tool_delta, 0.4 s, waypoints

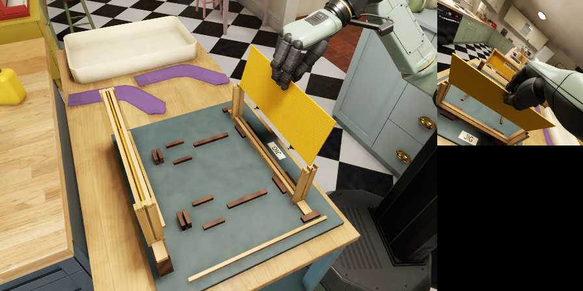R 162 396 581, -30 94 -15, -84 -34 -42, 0, tips 20 48 149, 30 65 150, 9 65 150, -13 46 70. Base. Camera 658, 0 73 69, 100 -1 0

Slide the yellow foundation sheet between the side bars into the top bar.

R500508502509500500500t502518493i498492497m499492496r500501500 B500500500
